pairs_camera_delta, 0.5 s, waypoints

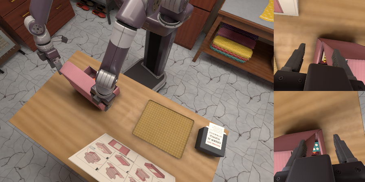R -411 -117 779, 0 66 75, -76 -48 43, 67. L -168 56 702, -30 44 85, -77 -63 6, 67. Base. Camera 1656, 1 -42 -91

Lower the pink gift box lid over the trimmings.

R: position x=+40 y=-28 z=+35 rotation rx=-0.2 ry=+0.3 rz=-0.9 grip=+3 | L: position x=+30 y=-37 z=+39 rotation rx=+0.4 ry=-0.2 rz=+0.9 grip=+3 | base forward=+0 left=+0 turn_left=+0.0
